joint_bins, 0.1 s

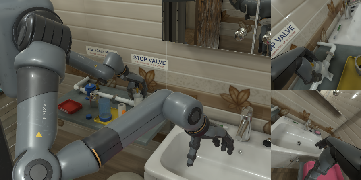R joints -32 35 15 131 38 -63 4, 389 -424 217, 0 1 -100, 100 0 0, 96, tips 17 -13 122, 29 106 123, 6 107 125, -18 107 121. L joints 24 46 -61 91 10 -45 66, 568 185 70, 0 0 -100, -100 7 0, 38, tips 16 -20 123, 26 -75 124, 6 -73 124, -14 -42 56. Torso joints 910. Base. Camera -158 -917 819, 48 74 -48, 82 -57 -5

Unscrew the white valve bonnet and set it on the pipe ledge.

128 128 128 128 128 128 128 255 128 128 128 128 128 128 128 128 128 128 128 128 128 114 133 121 119 98 156 61 128 128 128 128 128 128 128 128 128 128 128 128 128 128 128 128
